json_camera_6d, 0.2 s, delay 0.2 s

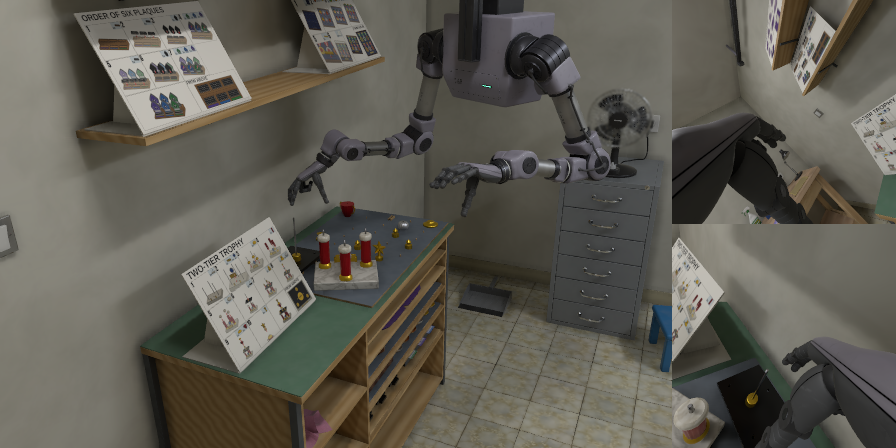R -92 -79 2130, 4 98 19, -100 5 -3, 96, tips 15 -12 123, 26 106 124, 5 106 125, -11 40 66, -27 38 59. L 288 -64 1559, -59 79 -14, 69 59 43, 96, tips 15 12 123, 26 -105 124, 5 -106 125, -16 -106 122, -40 -102 103. Base. Camera 975, -4 -92 -38
{"right": {"position": [-0.092, -0.079, 2.130], "rotation": [0.040, 0.185, -0.982, -0.998, 0.050, -0.031], "gripper": 0.096, "thumb": [0.015, -0.012, 0.123], "index": [0.026, 0.106, 0.124], "middle": [0.005, 0.106, 0.125], "ring": [-0.011, 0.040, 0.066], "little": [-0.027, 0.038, 0.059]}, "left": {"position": [0.288, -0.064, 1.559], "rotation": [-0.423, -0.156, 0.893, 0.686, 0.588, 0.428], "gripper": 0.096, "thumb": [0.015, 0.012, 0.123], "index": [0.026, -0.105, 0.124], "middle": [0.005, -0.106, 0.125], "ring": [-0.016, -0.106, 0.122], "little": [-0.040, -0.102, 0.103]}, "base": [0.000, 0.000, 0.000]}

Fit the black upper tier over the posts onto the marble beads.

{"right": {"position": [-0.096, -0.058, 2.139], "rotation": [-0.030, 0.171, -0.985, -0.999, 0.027, 0.035], "gripper": 0.089, "thumb": [0.015, -0.004, 0.124], "index": [0.025, 0.095, 0.125], "middle": [0.005, 0.098, 0.125], "ring": [-0.011, 0.040, 0.066], "little": [-0.027, 0.038, 0.059]}, "left": {"position": [0.288, -0.064, 1.559], "rotation": [-0.423, -0.156, 0.893, 0.686, 0.588, 0.428], "gripper": 0.096, "thumb": [0.015, 0.012, 0.123], "index": [0.026, -0.105, 0.124], "middle": [0.005, -0.106, 0.125], "ring": [-0.016, -0.106, 0.122], "little": [-0.040, -0.102, 0.103]}, "base": [0.000, 0.000, 0.000]}
